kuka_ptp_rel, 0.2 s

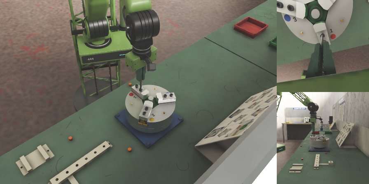R joints -8 20 108 0 51 -17, 726 95 186, 0 0 -100, 42 -91 0, 5. Torso joints 567. Base. Camera 1393 -103 838, -67 19 -72, 25 97 2

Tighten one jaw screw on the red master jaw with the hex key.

PTP_REL {A1 -0.17, A2 -0.08, A3 0.13, A4 -0.10, A5 -0.19, A6 17.70}
GRIP(0.0)
